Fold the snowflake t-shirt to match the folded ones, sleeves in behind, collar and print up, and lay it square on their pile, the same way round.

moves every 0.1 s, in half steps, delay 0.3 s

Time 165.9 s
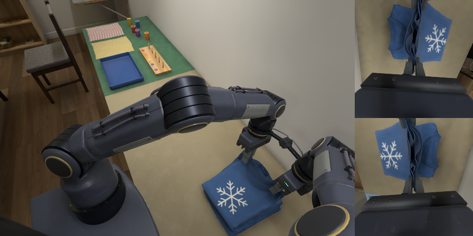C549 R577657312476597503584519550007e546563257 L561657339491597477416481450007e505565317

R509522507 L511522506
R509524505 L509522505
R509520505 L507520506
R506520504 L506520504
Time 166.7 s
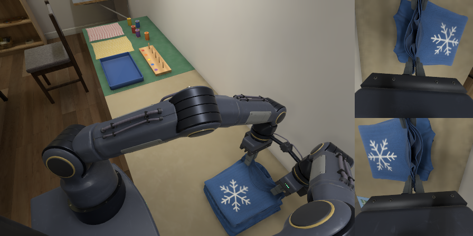C549 R582668315476597503584520550007e550573262 L566668342491597477416481450007e509574322

hold
L497500499
hold
hold
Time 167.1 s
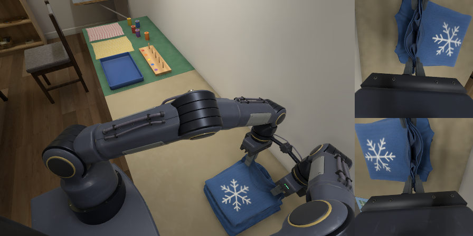C549 R582669315476597503584520550007e550575262 L567669342491597477416481450007e510576321

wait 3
R500502500 L500502500499500503500
R503506501499500503500 L503506501
R505510502 L505510502499498503500
R505512502 L505512502
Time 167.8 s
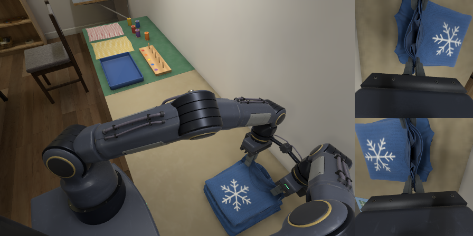C549 R583669315476597503584519550007e550575262 L567669342491597477416481450007e510576321

R505512502498500501500 L505514502499500503500
R505516502 L505516502
R505518502499500503500 L505518502499500503500
R505518502499500503500 L505516502
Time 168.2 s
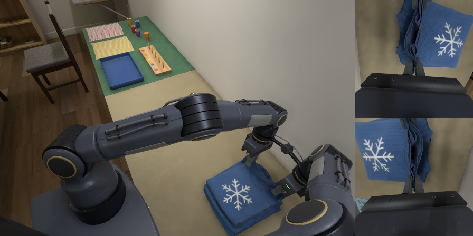C549 R584671316475597503584521550007e551578263 L568671342490597477416479449007e511580323

R505518502 L503518503498500501500
R503516503498500501500 L503518503496500501500
R503516503 L503518503
R501516504499500503500 L501516502499500503500
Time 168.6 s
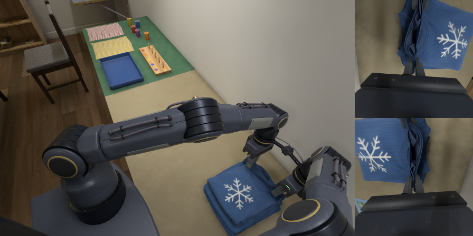C549 R585676317473596501584523550007e552583265 L570676343488596476417477450007e513585325

R501516502 L501516502
R501518502 L501518502
hold
hold
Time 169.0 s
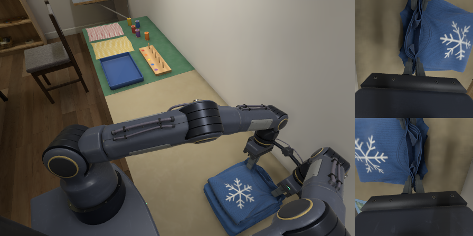C549 R587678317471596500583525549007e553588267 L571679343486596474417475450008e514589328

L495510504
hold
hold
hold
hold
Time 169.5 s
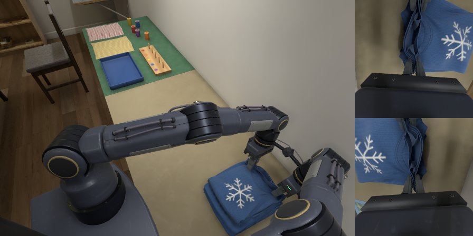C549 R587679318471596501583525549008e553590268 L571680343486595474417474451008e514592329

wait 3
R492508497 L493508505
R490508496 L491506504
R487506494 L488504503
R485504495 L486504501
R483504496 L486502501
R481504495497498499500 L486500501504500500500
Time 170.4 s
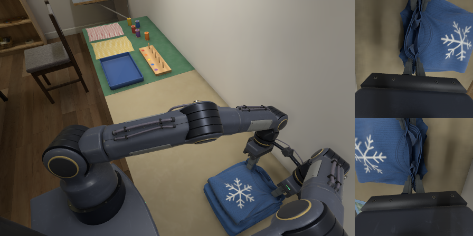C549 R587679317471596501583525549008e553589268 L571679343486595474417474451008e514591328

R483504494 L486500501
R485504495 L487500501502500499500
L491500499
hold
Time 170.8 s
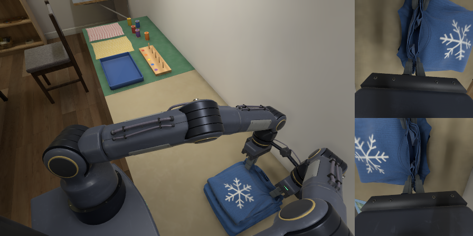C549 R585679317472596500583524550007e553586267 L569679343487596475417475450008e514588327

hold
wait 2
R497498499501500497540 L498492501503500497540
R500492500504500494540 L503484503506500493540
R505490502506500489540 L509482505506500489540
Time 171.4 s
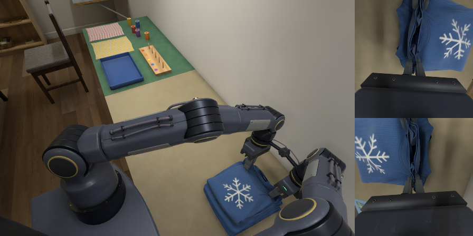C549 R584678317472596500583524550007e552585266 L568679343487596475417476450008e513586326

R511490506509500486540 L513486506507500486540
R516492509509500486540 L516490507509500486536e498488484
R517494510509500486534 L517494510509500484500e498492484
R517496510509500486500 L517498510509502486500e498494490
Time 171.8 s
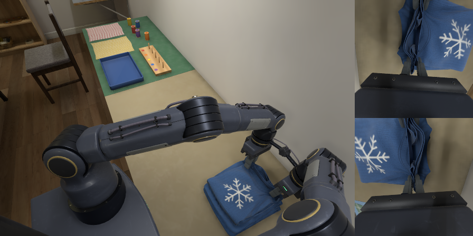C549 R585677317476597503584520550011e552582265 L569677344491597478416481449022e512583325

R514496509507500486500 L514498509508500488500e499496496
L509498505e499500498
R501500502 L501498502501500497500e502504499
hold
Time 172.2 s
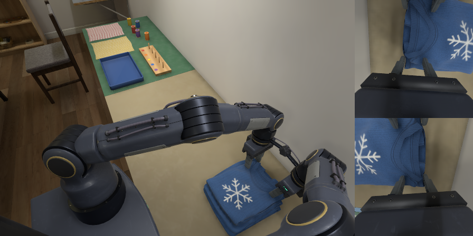C549 R589676319486599510586507551056e551578263 L573676346502599484414493449047e512580321

hold
hold
hold
R497482499500500500540 L498484501500500500540
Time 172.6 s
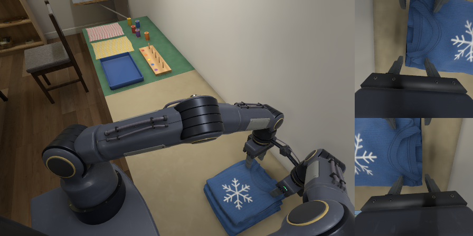C549 R590676320489599511586504551058e551578263 L575675347504599486414497449058e511579321

R497468499500500500540 L498470501500500500540
R498456501500500500540 L497458499499500498540
R497454499500500500540 L497454499499500498540
R497450497499500498531 L496452500502500499540
R492450497499502498500 L491452499503500501532
